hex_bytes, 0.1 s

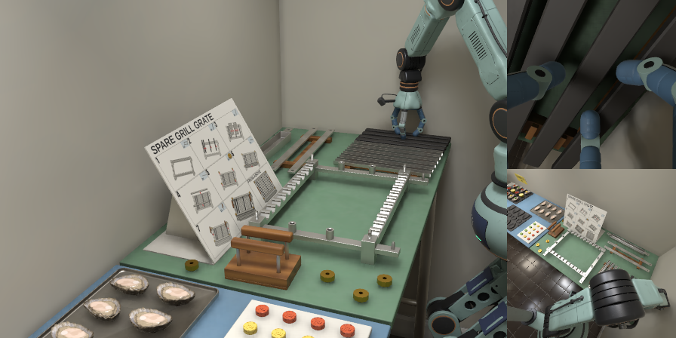R 491 623 1804, -1 100 -2, 46 2 89, 47, tips 0 -32 146, 28 15 146, -28 15 146. Base. Camera 664, -2 38 93, 100 4 0

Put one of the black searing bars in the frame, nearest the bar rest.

8008008008008008009168008008008008008007F9812805800800800
